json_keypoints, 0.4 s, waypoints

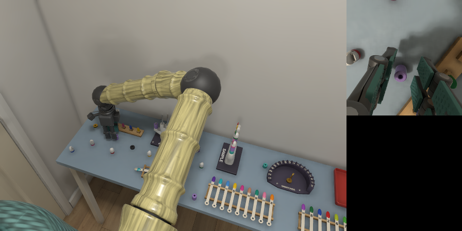R 740 5 828, 0 1 -100, 100 0 0, 32. Base. Camera -42 -338 1824, 67 5 -74, 8 -100 0
{"arm": {"points": [739.7, 3.9, 948.2, 713.9, 4.4, 828.1, 766.1, 4.7, 828.3]}, "base": [0.0, 0.0, 0.000]}

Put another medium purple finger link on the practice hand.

{"arm": {"points": [738.7, 3.8, 933.0, 722.0, 4.2, 813.0, 756.2, 4.3, 813.1]}}
